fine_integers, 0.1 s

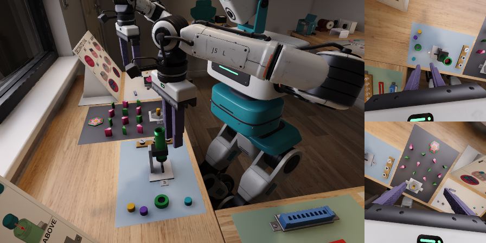R 401 -291 217, 0 0 -100, 0 -100 0, 128. L 461 169 182, 0 0 -100, 0 -100 0, 32. Base. Camera 682 596 541, -42 -73 -54, -86 51 -1
40139,-29127,21659,-31400,10,-2,12800,46094,16948,18228,31367,7,70,3206,0,0,0

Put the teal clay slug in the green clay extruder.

40174,-29122,21612,-31412,9,3,12800,46008,20181,14245,31411,-17,2,3206,-11,-2,0
